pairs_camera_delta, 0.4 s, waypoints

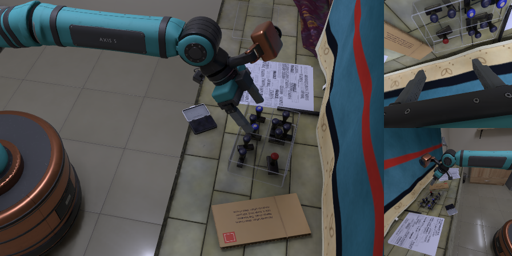R 146 -36 947, 58 66 47, 34 -73 59, 90. Camera 1750, -1 -64 -77

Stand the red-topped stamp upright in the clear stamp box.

position x=-7 y=-9 z=-8
